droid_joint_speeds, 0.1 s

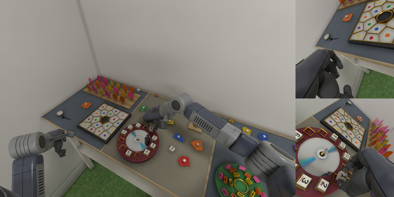R joints 16 63 -75 71 73 -60 -23, 532 36 848, 0 1 -100, 34 94 1, 6, tips 15 32 124, 15 62 125, 7 45 63, -10 43 56, -22 42 51. L joints 101 17 -68 114 16 -83 5, 385 413 839, 0 0 -100, -86 -50 0, 25, tips 16 -19 106, 16 -75 107, 6 -44 74, -10 -40 66, -21 -39 60. Torso joints 542. Base. Camera 116 -13 1413, 74 12 -66, 14 -99 -2

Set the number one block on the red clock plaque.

[-0.01, -0.03, -0.03, -0.01, -0.04, 0.02, 0.00, 1.00, 0.000, 0.000, 0.000, 0.000, 0.000, 0.000, 0.000, 0.000, 0.000, 0.000, 0.000, 0.000, 0.000, 0.000, 0.000, 0.00, 0.00, 0.00, 0.00, 0.00, 0.00, 0.00, 0.73, 0.000, 0.000, 0.000, 0.000, 0.000, 0.000, 0.000, 0.000, 0.000, 0.000, 0.000, 0.000, 0.000, 0.000, 0.000, 0.000, 0.000, 0.000, 0.00]
